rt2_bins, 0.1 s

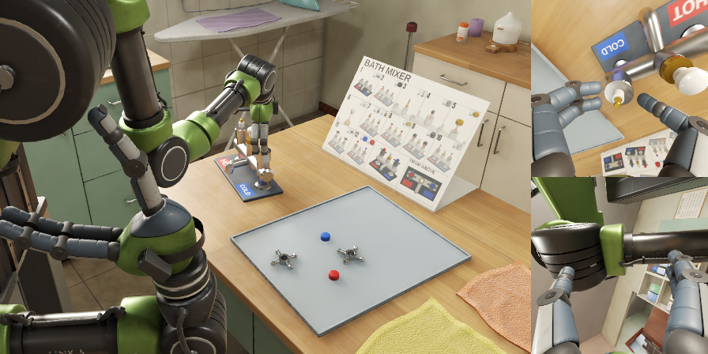R 76 -219 1404, -72 3 69, -69 2 -72, 126, tips 0 -75 146, 12 74 147, -12 74 147. L 351 566 981, 1 -8 -100, 23 97 -7, 44, tips 0 31 130, 12 -30 131, -12 -29 131. Base. Camera 220 -660 1666, 10 84 -53, 99 -11 0

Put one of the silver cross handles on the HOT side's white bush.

0 128 128 128 128 128 128 0 128 128 128 128 128 128 128 128 128 128 128 131 128 128 128 166 128 128 128 128 128 128 128 128 128 128 128 128
